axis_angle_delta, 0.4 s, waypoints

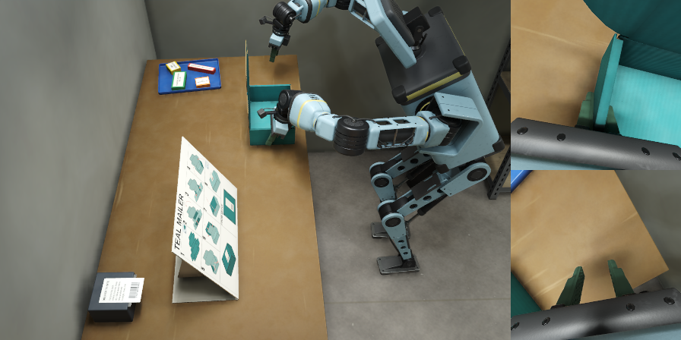R 584 -358 86, 20 -7 -98, -35 -94 -1, 40. L 625 92 24, 39 -1 -92, 0 -100 1, 9. Base. Camera 658 1433 1323, 1 -68 -74, -100 2 -4

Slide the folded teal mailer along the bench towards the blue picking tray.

right position: -0.7 -4.0 -1.1; rotation: 0.12 0.44 -0.89 5.1
left position: 0.0 0.0 0.0; rotation: -0.98 -0.21 0.06 0.2; gripper: 0.0
base: 0.0 0.0 0.0
